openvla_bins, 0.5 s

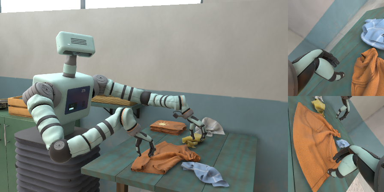R 3 260 1203, -3 99 17, 99 1 15, 30, tips 12 18 104, 17 61 105, 3 61 105. L 275 215 1374, 3 99 13, -91 -2 42, 27, tips 13 -20 104, 18 -59 105, 3 -59 106. Base. Camera 1324, 3 -99 -16

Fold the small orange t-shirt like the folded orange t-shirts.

152 134 132 126 190 138 96 128 128 128 128 128 128 128 128 128 128 151 115 133 99 130 86 128 128 128 128 128 128 128 128 128 128 128 128
